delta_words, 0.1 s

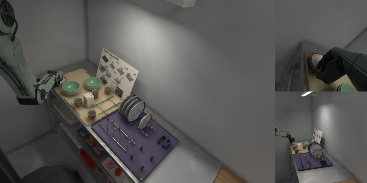R -513 892 1066, -5 97 22, -21 -23 95, 6, tips 20 41 148, 30 66 150, 8 67 150, -13 51 69. Base. Camera 1729, 10 63 77, 99 -16 0

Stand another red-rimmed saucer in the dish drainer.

R right 1 up 2 tipaway 0 close 6t501513496i499494498m499494498r500500499 B500500500
